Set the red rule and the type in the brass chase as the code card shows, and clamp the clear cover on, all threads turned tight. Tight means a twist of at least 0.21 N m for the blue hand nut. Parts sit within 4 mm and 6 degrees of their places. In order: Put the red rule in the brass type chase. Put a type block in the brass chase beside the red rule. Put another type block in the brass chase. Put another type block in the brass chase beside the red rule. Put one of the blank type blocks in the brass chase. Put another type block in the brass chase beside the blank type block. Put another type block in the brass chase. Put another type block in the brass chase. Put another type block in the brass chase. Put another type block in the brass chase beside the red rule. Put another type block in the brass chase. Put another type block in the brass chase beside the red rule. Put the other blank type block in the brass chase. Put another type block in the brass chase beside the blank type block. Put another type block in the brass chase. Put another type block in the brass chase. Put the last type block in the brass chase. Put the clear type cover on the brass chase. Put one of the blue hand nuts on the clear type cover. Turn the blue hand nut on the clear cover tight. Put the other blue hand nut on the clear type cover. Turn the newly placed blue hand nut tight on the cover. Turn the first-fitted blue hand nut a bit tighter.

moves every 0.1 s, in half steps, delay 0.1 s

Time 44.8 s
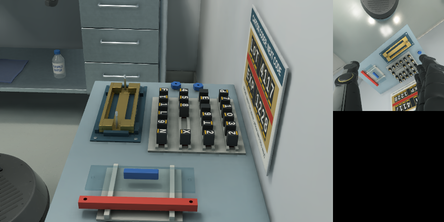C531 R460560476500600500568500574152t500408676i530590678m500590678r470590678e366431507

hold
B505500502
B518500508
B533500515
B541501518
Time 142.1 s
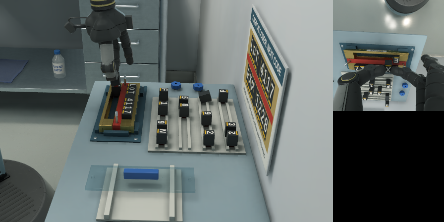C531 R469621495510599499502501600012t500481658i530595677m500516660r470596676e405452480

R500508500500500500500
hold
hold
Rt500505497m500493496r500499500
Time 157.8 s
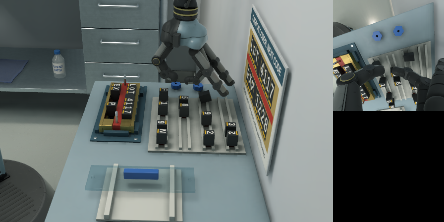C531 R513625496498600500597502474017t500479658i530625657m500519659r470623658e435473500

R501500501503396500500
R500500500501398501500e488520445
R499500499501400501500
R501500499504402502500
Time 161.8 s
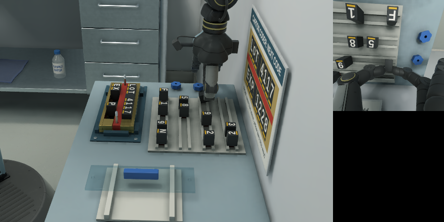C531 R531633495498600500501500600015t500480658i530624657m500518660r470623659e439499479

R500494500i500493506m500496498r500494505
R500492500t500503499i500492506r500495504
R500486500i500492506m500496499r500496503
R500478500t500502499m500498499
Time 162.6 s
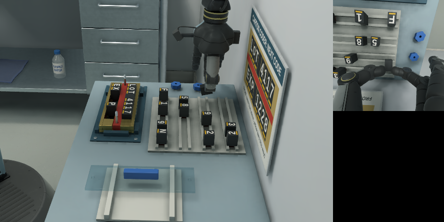C531 R532625495498600500501500600013t500481657i530609669m500517660r470610669e437495479

R499464501
R500478500
R500492500500502500500
hold
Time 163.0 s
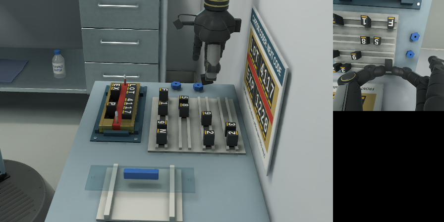C531 R531619495498600500501500600013t500481657i530609669m500517660r470611668e435490479

hold
R489500505492510494500
R479500512483522488500
R470496521476530481500m500497498r500505496e492430563
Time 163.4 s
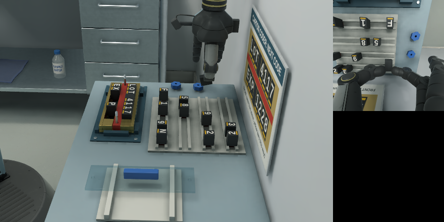C531 R530620496500600496507504600013t500481657i530609669m500517660r470611668e435488480

R467498521474534478500t500503500i500499501m500496498r500504497
R466500519475534477500t500503499i500496502m500495497r500503498
R468498519478530477500t500504499i500493504m500494497r500501499
R470498518479528478500t500504498i500493504r500499500
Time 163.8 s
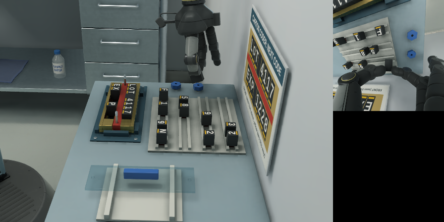C531 R524620499513597477532517593013t500481658i530607670m500517660r470612668e434474497

R473498515482526478500i500492504m500493497r500497502
R476498515483524480500i500493503r500494504
R476500515483524480500t500505498i500494503r500492505
R476500515485524478500r500495503
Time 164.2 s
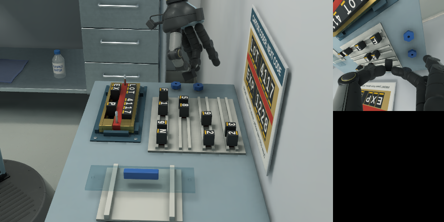C531 R518619502522590463552522583012t500481658i530598675m500517660r470608670e434466519

R476502515486522477500
R476500515485520476500i500498501r500498501
R477500514485520476500
R477500516486520474500
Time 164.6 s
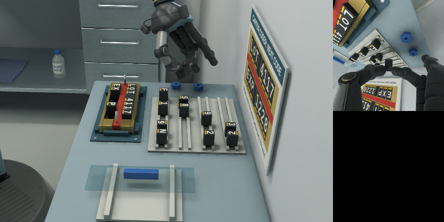C531 R514620505530582450568519571012t500481659i530595676m500517660r470603673e433465542

R476502515486520474500r500497501e497520592
R474504514486520471500
R474512514487520469500
R473520515487520469500r500496502
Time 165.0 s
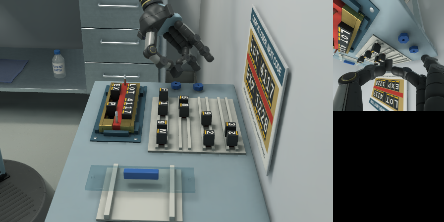C531 R509620507537570439580510559012t500481659i530595676m500517660r470600674e432468562

R476530515488518470500
R483550511493512479500
R490562504495506489500
R497554500
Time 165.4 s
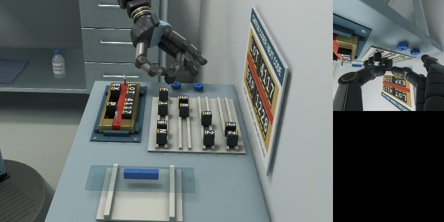C531 R504628510541559431587498550012t500481659i530595676m500517660r470597676e434479576

R499536501
R497516500t500504497m500494497r500498500
R499504499t500503498i500502499m500496498r500500499
Ri500505498r500504498
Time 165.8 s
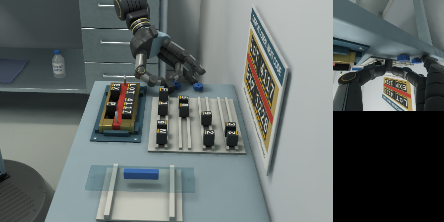C531 R504634510542558430587497549012t500481658i530595676m500517660r470595676e438487578

Rm500495498
R500502500i500503498r500503499
R500504500
R500506500i500501499m500496498
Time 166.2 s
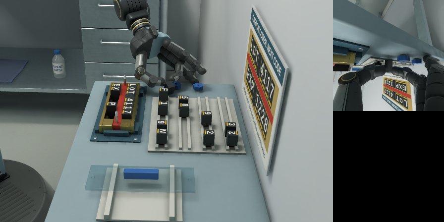C531 R504634510542558430587497549012t500481658i530598675m500517660r470600674e438487578

R499506501i500503499r500502499
R500500500500500500500i500504498r500504498
R501500499i500506497r500505497
Ri500505497r500505497
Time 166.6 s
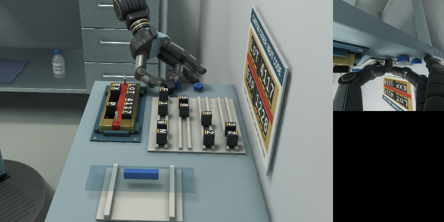C531 R504635510542558430587496549012t500481658i530601673m500517660r470602673e438487578

R499500499498500504500i500504498
hold
hold
Ri500501499r500502499
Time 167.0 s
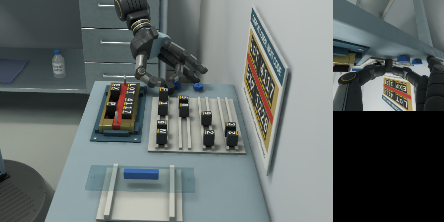C531 R504635510541558430587498549012t500481658i530606671m500517660r470605671e438487578

R500500500500496500500t500502498i500502499m500497498
R500498500500492500500m500497499r500502499
R499498501501488501500i500502499r500502499
R497498503501484501500i500501499r500502499
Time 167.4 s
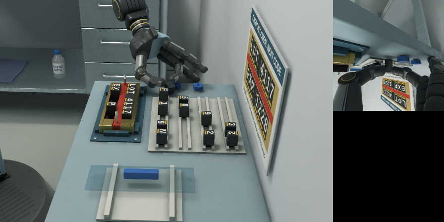C531 R504635510544558432585498552013t500481658i530608670m500517660r470607670e438487578

R497500503500480500500t500502499i500502499r500502499
R497504503499480499500r500501499
R498506504
R496506504501496499500
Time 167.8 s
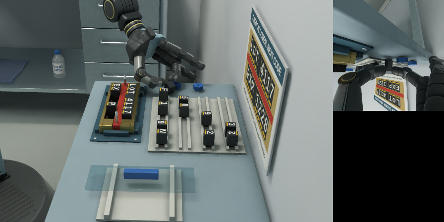C531 R504635511552558438578498563013t500482658i530610668m500517660r470609669e438486577

R497502506
R497502503
R497504503
R496504504
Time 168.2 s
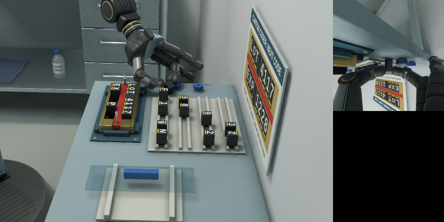C531 R504636512553558438577497563013t500482658i530610668m500517660r470610668e438486577

hold
R497502503
R498504504
R498504504
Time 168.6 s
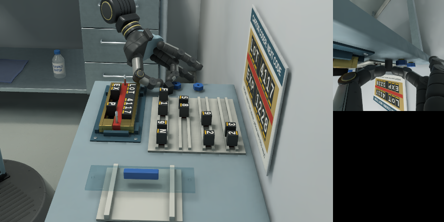C531 R503636512553558438577497563013t500482658i530610668m500517660r470610668e438486577

R497502503
R497502503
R497502503
R497502503
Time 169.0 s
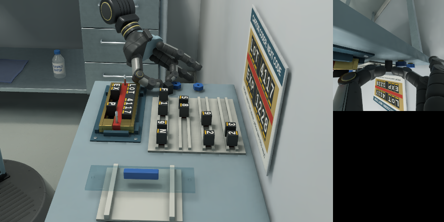C531 R503637513553558438577497563013t500482658i530610668m500517660r470610668e438487578

R497502503
R497502503
hold
hold
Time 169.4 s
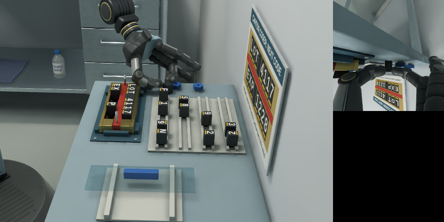C531 R502637514553558438577497563013t500482658i530610668m500517660r470610668e438487578

hold
Rt500501500m500498499
Rt500501500m500499500
Rt500499500m500501500
hold
Rt500498500m500502500
Rt500496500i500506496m500504500r500506496
Rt500496500i500510492r500510493
Ri500511491r500512491
Ri500508493r500509493
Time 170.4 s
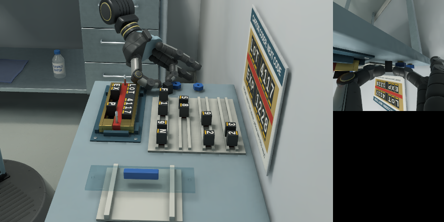C531 R502637514553558438577497563019t500478658i530615665m500521661r470614665e438487578

Ri500505496
R497490500501498501500t500499500
R496470504501498504500
R496458504505494514500i500501499r500501499e472444491
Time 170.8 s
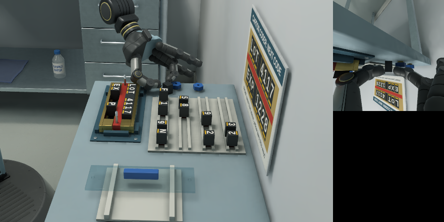C531 R502637514553559439577497564021t500477658i530623658m500522661r470623659e438486578

R497464500512486533500
R502474493515480544500r500501499
R504484493513482537500i500501499r500501499
R504490499512486524500r500501499
